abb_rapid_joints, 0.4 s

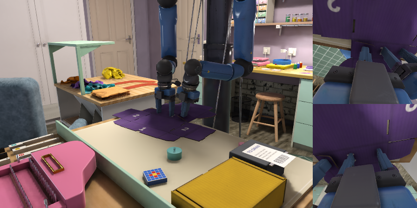R joints -34 -4 106 -1 -101 34, 370 -33 24, 1 0 -100, 0 -100 0, 70. L joints -18 -10 114 11 -98 20, 373 83 39, 1 -20 -98, 0 -98 20, 0. Torso joints 683. Base. Camera 1289 713 423, -72 -63 -29, -65 76 -3
T_ROB_R: MoveAbsJ [-33.8,-4.4,106.2,-0.6,-100.6,33.6], vmax, fine, tool0;
T_ROB_R: g_MoveTo 70.0;
T_ROB_L: MoveAbsJ [-17.8,-10.4,113.8,10.7,-98.5,19.8], vmax, fine, tool0;
T_ROB_L: g_MoveTo 0.0;
Set_torso [683.2];
Set_base [0.0,0.0,0.0];

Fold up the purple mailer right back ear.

T_ROB_R: MoveAbsJ [-33.5,-4.7,105.1,-0.3,-99.1,33.4], vmax, fine, tool0;
T_ROB_L: MoveAbsJ [-17.7,-10.0,117.1,11.1,-101.9,20.3], vmax, fine, tool0;
T_ROB_L: g_MoveTo 1.0;
Set_base [0.0,0.1,0.0];
